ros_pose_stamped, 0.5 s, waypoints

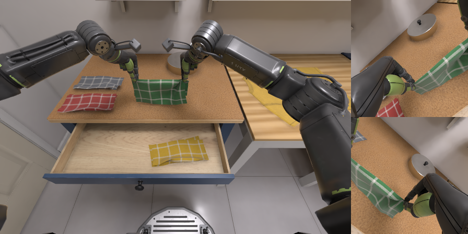R 605 -35 952, -1 8 -100, 99 17 1, 0, tips 15 38 124, 16 52 126, 7 45 63, -10 43 56, -22 42 51. L 603 164 951, -1 -8 -100, -98 18 0, 0, tips 13 -41 126, 18 -54 126, 6 -45 63, -10 -43 56, -22 -42 51. Base. Head 0 50. Camera 100 1 1307, 64 0 -77, 0 -100 0
right_pose: {position: {x: 0.6047, y: -0.0355, z: 0.9515}, orientation: {x: -0.645, y: -0.763, z: -0.029, w: 0.029}}
right_gripper: {position: 0.0000}
right_thumb: {thumb_x: 0.0148, thumb_y: 0.0380, thumb_z: 0.1242}
right_index: {index_x: 0.0165, index_y: 0.0517, index_z: 0.1255}
right_middle: {middle_x: 0.0066, middle_y: 0.0449, middle_z: 0.0626}
right_ring: {ring_x: -0.0099, ring_y: 0.0427, ring_z: 0.0556}
right_little: {little_x: -0.0219, little_y: 0.0421, little_z: 0.0506}
left_pose: {position: {x: 0.6028, y: 0.1640, z: 0.9509}, orientation: {x: 0.640, y: -0.767, z: 0.028, w: 0.031}}
left_gripper: {position: 0.0000}
left_thumb: {thumb_x: 0.0131, thumb_y: -0.0414, thumb_z: 0.1257}
left_index: {index_x: 0.0177, index_y: -0.0541, index_z: 0.1265}
left_middle: {middle_x: 0.0063, middle_y: -0.0448, middle_z: 0.0630}
left_ring: {ring_x: -0.0100, ring_y: -0.0427, ring_z: 0.0559}
left_little: {little_x: -0.0218, little_y: -0.0418, little_z: 0.0509}
base: {forward: 0.0000, left: 0.0000, turn_left: 0.000}
head: {pan: -0.002, tilt: 0.874}

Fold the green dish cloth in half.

right_pose: {position: {x: 0.5999, y: -0.0402, z: 0.9511}, orientation: {x: -0.645, y: -0.763, z: -0.027, w: 0.030}}
right_thumb: {thumb_x: 0.0157, thumb_y: 0.0493, thumb_z: 0.1206}
right_index: {index_x: 0.0181, index_y: 0.0396, index_z: 0.1209}
right_middle: {middle_x: 0.0066, middle_y: 0.0442, middle_z: 0.0631}
right_ring: {ring_x: -0.0100, ring_y: 0.0427, ring_z: 0.0558}
right_little: {little_x: -0.0213, little_y: 0.0414, little_z: 0.0510}
left_pose: {position: {x: 0.5969, y: 0.1598, z: 0.9505}, orientation: {x: 0.640, y: -0.767, z: 0.027, w: 0.032}}
left_thumb: {thumb_x: 0.0158, thumb_y: -0.0577, thumb_z: 0.1206}
left_index: {index_x: 0.0192, index_y: -0.0375, index_z: 0.1201}
left_middle: {middle_x: 0.0063, middle_y: -0.0443, middle_z: 0.0633}
left_ring: {ring_x: -0.0105, ring_y: -0.0422, ring_z: 0.0563}
left_little: {little_x: -0.0214, little_y: -0.0417, little_z: 0.0512}
base: {forward: 0.0001, left: 0.0000, turn_left: 0.000}
head: {pan: -0.004, tilt: 0.874}
